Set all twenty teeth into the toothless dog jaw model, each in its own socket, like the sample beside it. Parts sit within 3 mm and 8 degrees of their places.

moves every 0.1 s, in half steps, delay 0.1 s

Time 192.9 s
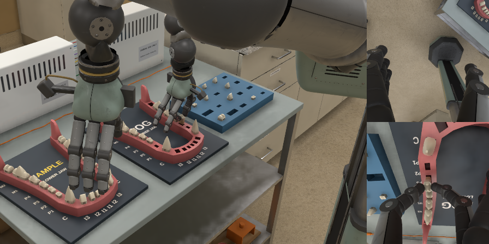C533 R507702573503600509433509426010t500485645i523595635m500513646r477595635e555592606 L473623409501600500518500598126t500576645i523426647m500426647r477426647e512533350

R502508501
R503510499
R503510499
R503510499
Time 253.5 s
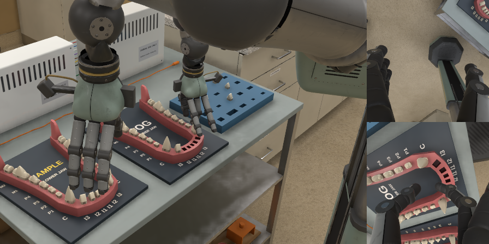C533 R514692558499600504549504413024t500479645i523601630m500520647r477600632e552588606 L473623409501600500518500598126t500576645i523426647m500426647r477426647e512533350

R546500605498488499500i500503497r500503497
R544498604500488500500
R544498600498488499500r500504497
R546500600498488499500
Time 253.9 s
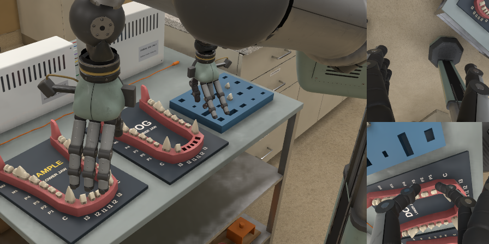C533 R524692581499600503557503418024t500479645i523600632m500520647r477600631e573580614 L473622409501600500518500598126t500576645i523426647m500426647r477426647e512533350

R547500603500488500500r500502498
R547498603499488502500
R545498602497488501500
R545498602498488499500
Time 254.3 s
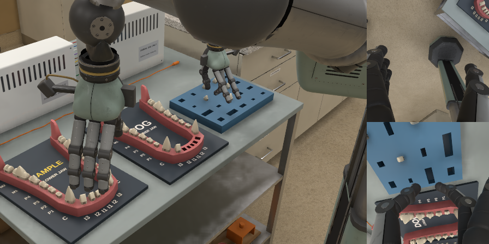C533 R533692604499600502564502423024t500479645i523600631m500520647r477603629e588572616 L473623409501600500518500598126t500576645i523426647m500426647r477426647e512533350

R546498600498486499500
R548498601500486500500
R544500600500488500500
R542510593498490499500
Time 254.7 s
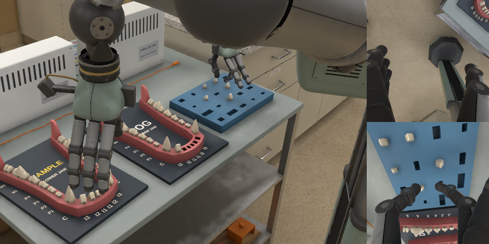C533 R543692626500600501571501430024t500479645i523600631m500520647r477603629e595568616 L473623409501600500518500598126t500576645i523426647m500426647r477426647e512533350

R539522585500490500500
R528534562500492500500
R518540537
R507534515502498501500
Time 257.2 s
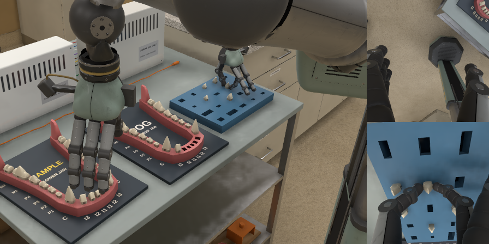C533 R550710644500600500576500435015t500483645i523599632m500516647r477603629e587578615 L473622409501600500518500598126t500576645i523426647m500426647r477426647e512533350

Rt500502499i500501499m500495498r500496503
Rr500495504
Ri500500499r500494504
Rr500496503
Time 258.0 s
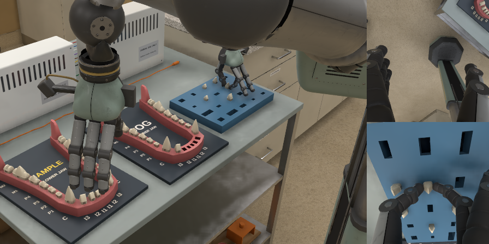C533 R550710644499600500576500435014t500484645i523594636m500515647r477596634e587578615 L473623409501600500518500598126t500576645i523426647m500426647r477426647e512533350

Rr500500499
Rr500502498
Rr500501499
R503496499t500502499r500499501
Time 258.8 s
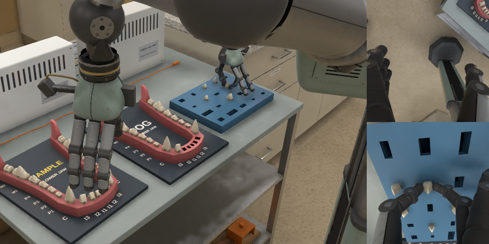C533 R550710644500600500576500435014t500484645i523593637m500515647r477595636e588577615 L473622409501600500518500598126t500576645i523426647m500426647r477426647e512533350

R500474496
R497460486500502500500
R492446471
R484438451500504500500
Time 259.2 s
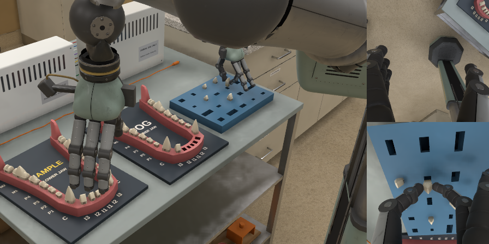C533 R550704642500600500576500435014t500484645i523593637m500515647r477595636e591573616 L473622409501600500518500598126t500576645i523426647m500426647r477426647e512533350

R475434431500504500500
R470444416500504500500
R465458410500504500500
R464476408500506500500
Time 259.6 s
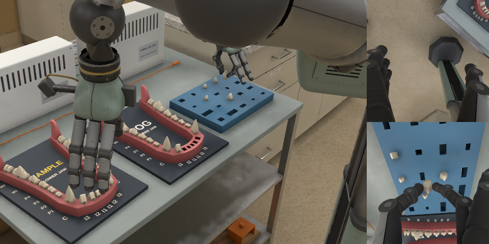C533 R545691629500600501574501433014t500484645i523593637m500515647r477595636e597566616 L473622409501600500518500598126t500576645i523426647m500426647r477426647e512533350

R466490408500506500500
R466498408500506500500
R466498408
R465498406499504502500
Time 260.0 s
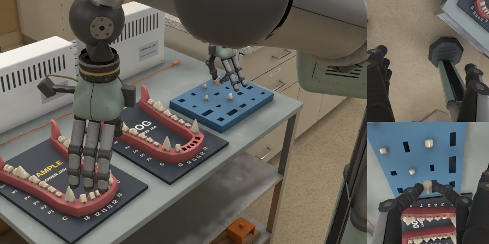C533 R538688612500600501571501430014t500484645i523593637m500515647r477595636e594568616 L473623409501600500518500598126t500576645i523426647m500426647r477426647e512533350

R467500406499506502500e449526500
R466500408500506500500e441526499
R465496410502504501500
R468500409500504500500
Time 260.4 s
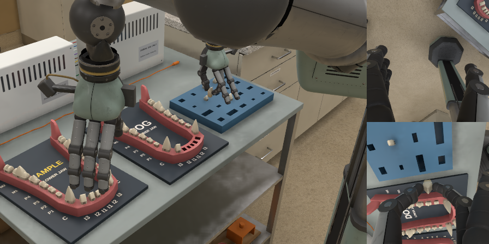C533 R530688592499600501568501427014t500484645i523593637m500515647r477595636e584573616 L473622409501600500518500598126t500576645i523426647m500426647r477426647e512533350

R466498408500506500500
R466498408500506500500
R466500408501504503500
R466508408502504501500e411540469
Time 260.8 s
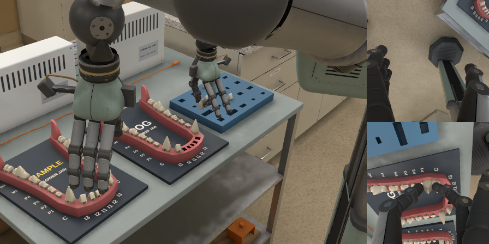C533 R522688569499600501565502424014t500484645i523593637m500515647r477595636e570581613 L473623409501600500518500598126t500576645i523426647m500426647r477426647e512533350

R468516409500506500500e408538461
R466528413500506500500
R471540419502504501500
R478544434502504501500
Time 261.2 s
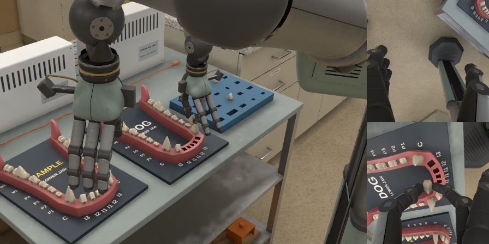C533 R514691550498600502562503422014t500484645i523593637m500515647r477595636e551590605 L473623409501600500518500598126t500576645i523426647m500426647r477426647e512533350

R483540453
R493528474
R499516491499500502500
R503508499
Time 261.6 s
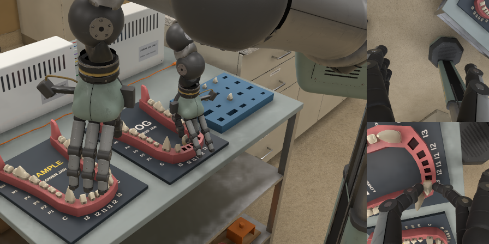C533 R510700538499600503561503420014t500484645i523593637m500515647r477595636e542598597 L473623408501600500518500598126t500576645i523426647m500426647r477426647e512533350

hold
hold
hold
R502498501
hold
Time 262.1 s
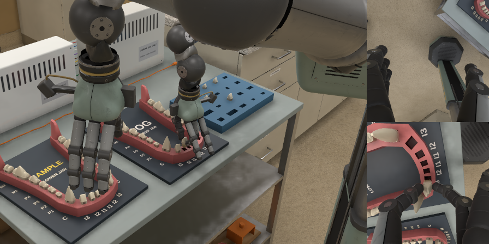C533 R510701538498600503561503420014t500484645i523593637m500515647r477595636e542599596 L473623409501600500518500598126t500576645i523426647m500426647r477426647e512533350

R503498503
hold
hold
hold
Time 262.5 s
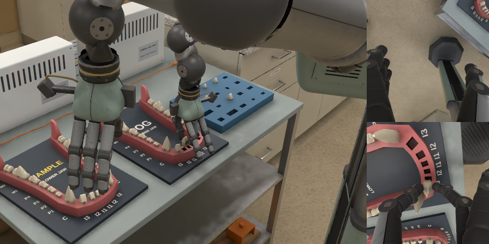C533 R510701539498600503561503420014t500484645i523593637m500515647r477595636e542599597 L473623409501600500518500598126t500576645i523426647m500426647r477426647e512533350

R502502501498502499500
R501506503495502496500
R501508503493502495500
R502508501497502497500
R502508501
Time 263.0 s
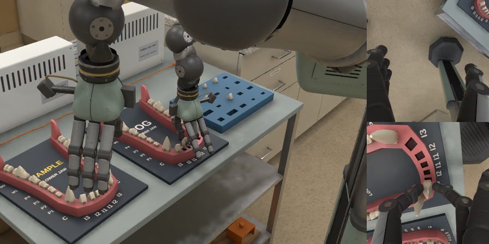C533 R510702539500600500560500420014t500484645i523593637m500515647r477595636e543599597 L473623409501600500518500598126t500576645i523426647m500426647r477426647e512533350

R502506501
R502506501
R503508499
R503510499
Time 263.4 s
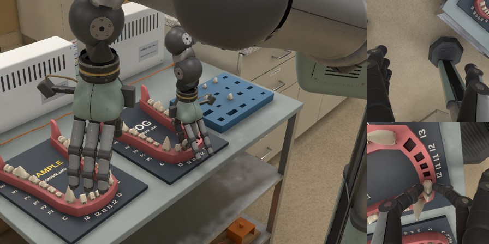C533 R510704539501600500559499419014t500484645i523593637m500515647r477595636e543599597 L473623409501600500518500598126t500576645i523426647m500426647r477426647e512533350

R502510501
R502508501
hold
hold
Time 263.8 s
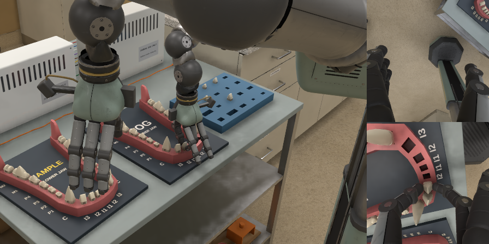C533 R510706539501600500559499419014t500484645i523593637m500515647r477595636e543601596 L473623409501600500518500598126t500576645i523426647m500426647r477426647e512533350

hold
hold
Rt500501499i500503498m500498499
R502498501t500501500i500501500m500499500
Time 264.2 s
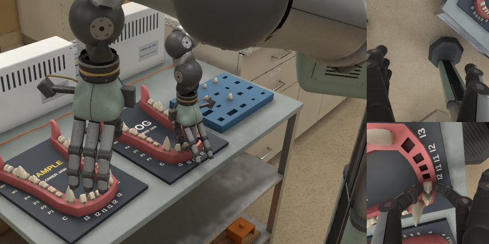C533 R510706539501600500559499419014t500484645i523593637m500515647r477595636e543601596 L473623409501600500518500598126t500576645i523426647m500426647r477426647e512533350

Rt500499500m500501500
R502496501m500501500
Rt500499500m500501500
R502494501t500498500m500502500
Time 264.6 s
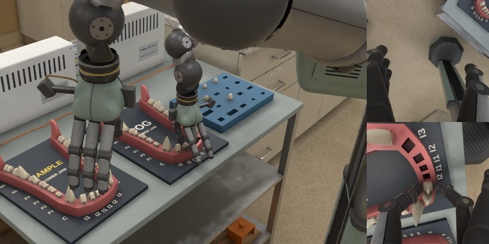C533 R510706539501600500559499419016t500483645i523593637m500516647r477595636e543600596 L473623409501600500518500598126t500576645i523426647m500426647r477426647e512533350

R502486501t500497500i500501499m500503500r500501499
R503474503t500497500i500505496r500504497
R506458519500498500500i500507495r500506495
R511444540500496500500i500507495r500506495
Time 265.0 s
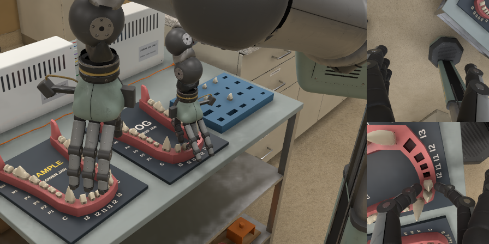C533 R510703539501600500559499419021t500480645i523595636m500519647r477596635e543599597 L473623409501600500518500598126t500576645i523426647m500426647r477426647e512533350

R518448566500494500500i500504496
R525462588500494500500
R527478600500492500500i500502498r500502499
R527492604500492500500
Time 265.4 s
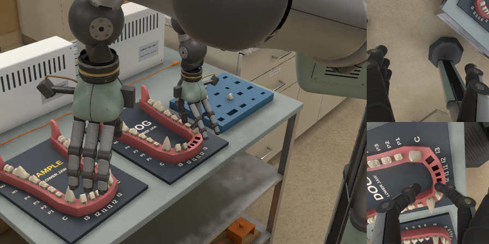C533 R513693553501600500562500422022t500479645i523601630m500519647r477601630e553590606 L473623409501600500518500598126t500576645i523426647m500426647r477426647e512533350

R528500607500492500500
R528500607500492500500e566460525
R529498605499492502500
R527498604499492502500r500502498
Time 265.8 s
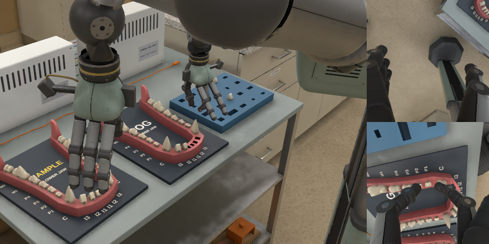C533 R518692573501600500567499425022t500479645i523602629m500519647r477601630e569581613 L473623409501600500518500598126t500576645i523426647m500426647r477426647e512533350

R527500604500490500500
R527502604500490500500
R529512605502492501500
R528522602502492501500
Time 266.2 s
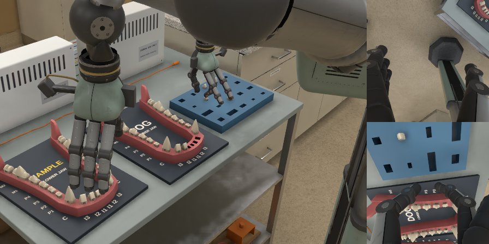C533 R524693599500600499572499431022t500479645i523602629m500519647r477601631e581575616 L473622409501600500518500598126t500576645i523426647m500426647r477426647e512533350

R522534583500494500500
R517540562500496500500
R510532536
R503520514502498501500
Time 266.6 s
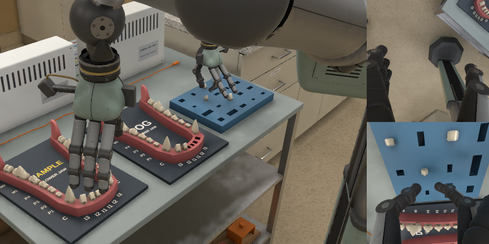C533 R529700618500600499575499434022t500479645i523602629m500519647r477601631e583576616 L473622409501600500518500598126t500576645i523426647m500426647r477426647e512533350

hold
hold
R503498497
hold
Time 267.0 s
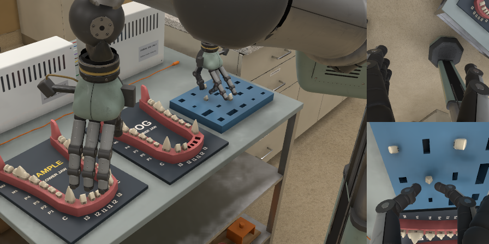C533 R529703620500600500576500435022t500479645i523602629m500519647r477601631e582577615 L473623409501600500518500598126t500576645i523426647m500426647r477426647e512533350

R503500499
R501510496
R502522494
R503528497
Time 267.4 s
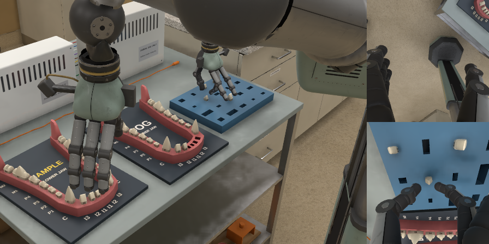C533 R529704620500600500576500435022t500479645i523602629m500519647r477601631e581578615 L473622409501600500518500598126t500576645i523426647m500426647r477426647e512533350

R503528499t500502500m500497500r500502498
R503522499t500506500m500494500
R503512499m500494500
R501504498t500506500m500494500
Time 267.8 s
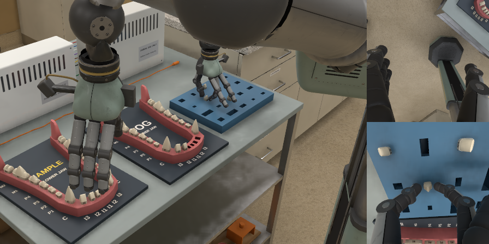C533 R529709620500600500576500435020t500480645i523602629m500518647r477601631e579581614 L473623409501600500518500598126t500576645i523426647m500426647r477426647e512533350

Rt500506500m500494500
Rt500502499m500497498r500502498
Rt500502499i500497503m500495498r500500499
Ri500496504r500499500
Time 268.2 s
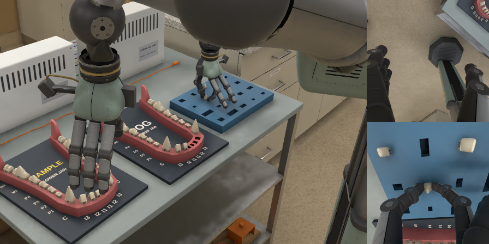C533 R529710620500600500576500435011t500485646i523602629m500514648r477600631e579582614 L473623409501600500518500598126t500576645i523426647m500426647r477426647e512533350

Ri500495505
Ri500498502r500501499
hold
hold
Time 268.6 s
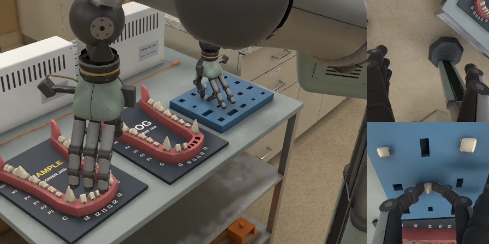C533 R529710620500600500576500435011t500485645i523599633m500514647r477595636e579582614 L473623409501600500518500598126t500576645i523426647m500426647r477426647e512533350

hold
R503500499
R503498499
R503496499
R503492499
R501488498
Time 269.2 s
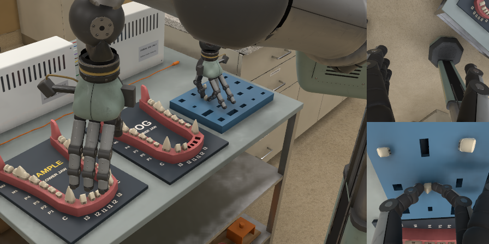C533 R530710620500600500576500435011t500484645i523599633m500513647r477595636e579581614 L473623409501600500518500598126t500576645i523426647m500426647r477426647e512533350

R501482498
R501480498
R501476496
R499460485
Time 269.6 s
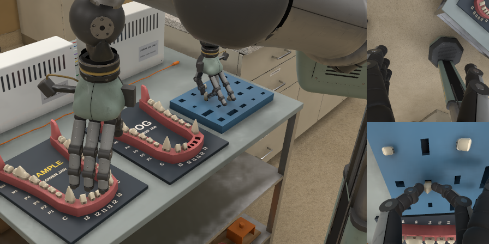C533 R529707620500600500576500435011t500484645i523599633m500513647r477595636e580580615 L473622409501600500518500598126t500576645i523426647m500426647r477426647e512533350

R494444470
R491436445499502502500
R488436425
R482446412502502501500
